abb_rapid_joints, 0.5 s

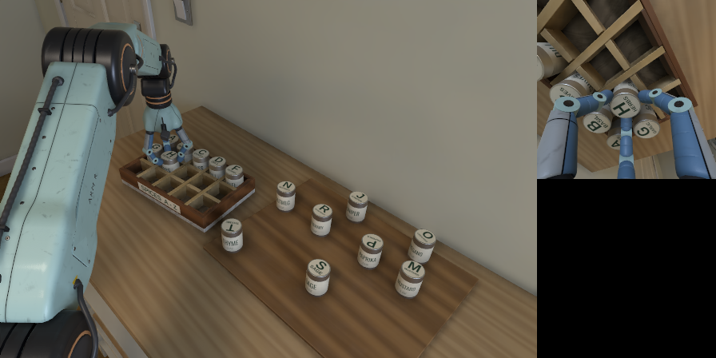R joints -39 55 59 -3 63 -74, 510 415 78, 0 0 -100, -41 91 0, 39, tips 0 -29 146, 24 13 146, -22 13 146. Torso joints 317. Base. Camera -14 -304 678, 63 47 -62, 61 -79 1
MoveAbsJ [-39.0,54.6,59.0,-3.2,62.8,-73.9], vmax, fine, tool0;
g_MoveTo 38.9;
Set_thumb [0.0,-29.4,145.6];
Set_index [23.7,13.3,146.0];
Set_middle [-22.4,12.8,146.2];
Set_torso [317.4];
Set_base [0.0,0.0,0.0];

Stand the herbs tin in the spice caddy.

g_MoveTo 49.0;
Set_thumb [0.0,-32.4,145.6];
Set_index [27.8,15.6,146.1];
Set_middle [-28.5,16.0,146.2];
Set_base [0.1,0.2,0.0];
